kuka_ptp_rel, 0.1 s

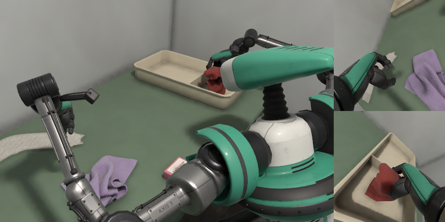R joints 143 59 -100 102 95 -63 18, 636 -198 88, 2 1 -100, 89 45 2, 23, tips 15 29 124, 24 66 125, 6 67 125, -10 40 65, -21 40 58. L joints 130 109 -65 103 112 -95 -23, 403 504 149, 1 -1 -100, -91 41 -1, 34, tips 15 -23 124, 23 -72 126, 6 -71 125, -10 -40 66, -21 -39 60. Torso joints 44. Base. Camera -282 637 644, 72 -46 -52, -51 -86 6

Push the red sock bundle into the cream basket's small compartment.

R: PTP_REL {A1 -1.39, A2 1.31, A3 -0.24, A4 -0.18, A5 -0.38, A6 1.14, A7 -1.63}
R: GRIP(22.4)
L: GRIP(33.5)
